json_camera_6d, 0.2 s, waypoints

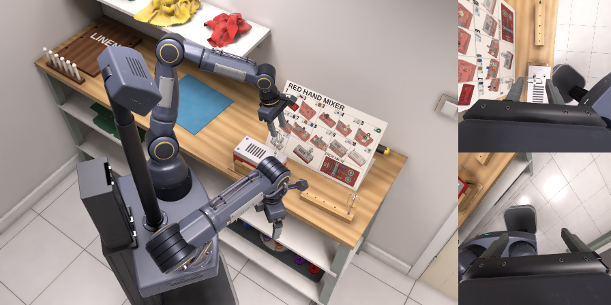R 115 190 1296, 2 62 79, 29 75 -59, 110. L 174 -85 1592, 26 72 64, -61 64 -47, 45. Base. Camera 1484, -2 -62 -79
{"right": {"position": [0.115, 0.190, 1.296], "rotation": [0.957, -0.240, 0.162, 0.289, 0.751, -0.594], "gripper": 0.110}, "left": {"position": [0.174, -0.085, 1.592], "rotation": [0.749, 0.272, -0.604, -0.610, 0.639, -0.468], "gripper": 0.045}, "base": [0.000, 0.000, 0.000]}

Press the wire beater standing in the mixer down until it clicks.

{"right": {"position": [0.115, 0.190, 1.296], "rotation": [0.957, -0.240, 0.162, 0.289, 0.751, -0.594], "gripper": 0.110}, "left": {"position": [0.174, -0.087, 1.589], "rotation": [0.749, 0.273, -0.604, -0.611, 0.638, -0.468], "gripper": 0.045}, "base": [0.000, 0.000, 0.000]}
